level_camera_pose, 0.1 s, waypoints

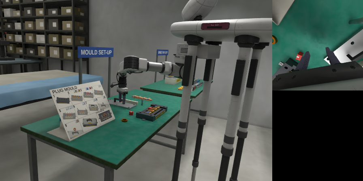R -90 440 1509, 2 100 0, -49 1 87, 54. Base. Camera 523, 1 22 98, 100 -6 0
R478610627502600500451501587054 B500500500

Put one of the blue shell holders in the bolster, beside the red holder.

R464610626497600496432501573054
